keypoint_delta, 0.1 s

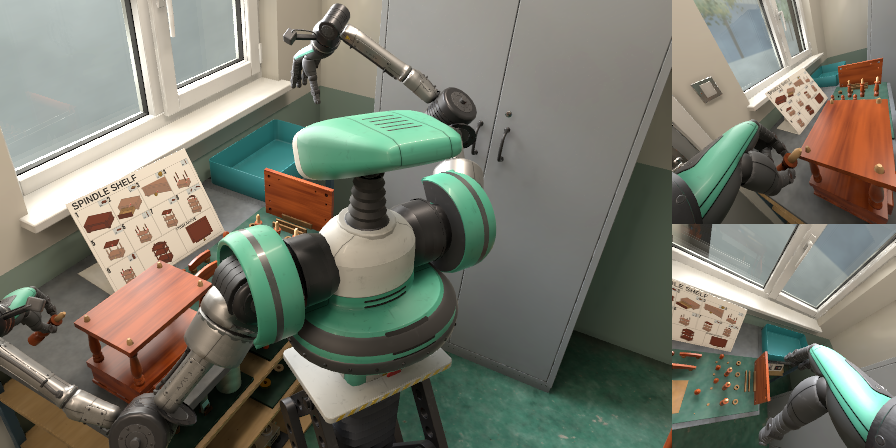R -58 541 1369, 0 100 0, -50 0 86, 96, tips 15 -12 123, 21 106 124, 4 106 125, -13 107 122, -28 104 102. L -545 829 828, 25 91 33, 29 26 -92, 5, tips 15 -33 124, 17 -64 126, 6 -43 67, -9 -40 59, -21 -39 53. Base. Camera 1112, 2 57 82, 100 -3 0

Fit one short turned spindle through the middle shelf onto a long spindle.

R500500500 L502480502530483517529487506t501491498i501509498m500500500r500500500l500500501 B500500500
